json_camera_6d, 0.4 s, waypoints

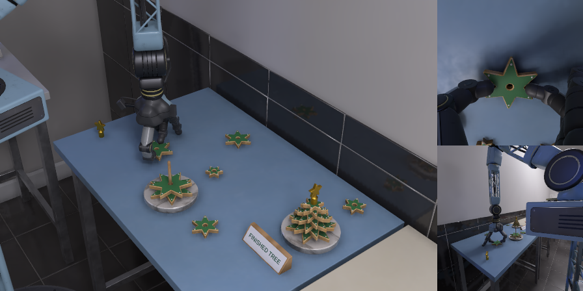R -176 9 1667, 0 82 57, 26 -55 79, 48, tips 0 -37 161, 30 107 171, 0 34 161, -30 106 171. Camera 971, -1 -82 -57
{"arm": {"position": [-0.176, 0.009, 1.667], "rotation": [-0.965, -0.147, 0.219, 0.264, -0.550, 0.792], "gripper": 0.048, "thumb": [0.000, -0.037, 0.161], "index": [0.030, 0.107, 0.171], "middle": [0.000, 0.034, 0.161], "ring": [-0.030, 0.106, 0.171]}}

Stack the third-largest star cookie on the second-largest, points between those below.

{"arm": {"position": [-0.173, -0.015, 1.632], "rotation": [-0.965, -0.147, 0.219, 0.264, -0.549, 0.793], "gripper": 0.034, "thumb": [0.000, -0.034, 0.160], "index": [0.030, 0.111, 0.167], "middle": [0.000, 0.029, 0.159], "ring": [-0.030, 0.101, 0.174]}}
